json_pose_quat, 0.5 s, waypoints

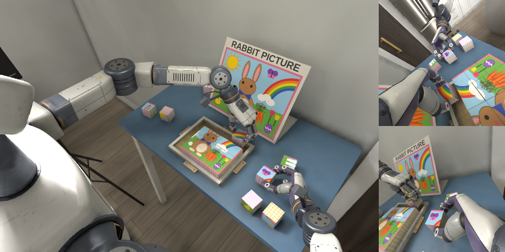R 540 -246 901, 0 85 -53, 100 -1 0, 40, tips 15 19 124, 24 74 125, 6 74 125, -10 42 56, -22 42 51. L 611 -80 925, 0 0 -100, 0 100 0, 40, tips 15 -19 124, 23 -74 125, 6 -74 125, -10 -42 56, -22 -42 51. Base. Camera 127 -376 1588, 44 52 -73, 69 -72 -10
{"right": {"position": [0.540, -0.246, 0.901], "rotation": [0.343, -0.621, -0.616, -0.343], "gripper": 0.040, "thumb": [0.015, 0.019, 0.124], "index": [0.024, 0.074, 0.125], "middle": [0.006, 0.074, 0.125], "ring": [-0.010, 0.042, 0.056], "little": [-0.022, 0.042, 0.051]}, "left": {"position": [0.611, -0.080, 0.925], "rotation": [0.001, 0.002, -1.000, 0.002], "gripper": 0.040, "thumb": [0.015, -0.019, 0.124], "index": [0.023, -0.074, 0.125], "middle": [0.006, -0.074, 0.125], "ring": [-0.010, -0.042, 0.056], "little": [-0.022, -0.042, 0.051]}, "base": [0.000, 0.000, 0.000]}

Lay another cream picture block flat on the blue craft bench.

{"right": {"position": [0.540, -0.246, 0.899], "rotation": [0.343, -0.621, -0.615, -0.344], "gripper": 0.025, "thumb": [0.016, 0.038, 0.120], "index": [0.023, 0.064, 0.124], "middle": [0.006, 0.065, 0.123], "ring": [-0.011, 0.043, 0.056]}, "left": {"position": [0.608, -0.082, 0.920], "rotation": [-0.001, 0.002, -1.000, 0.003], "gripper": 0.025, "thumb": [0.015, -0.039, 0.119], "index": [0.022, -0.064, 0.123], "middle": [0.006, -0.064, 0.122], "ring": [-0.010, -0.043, 0.056], "little": [-0.021, -0.042, 0.051]}}
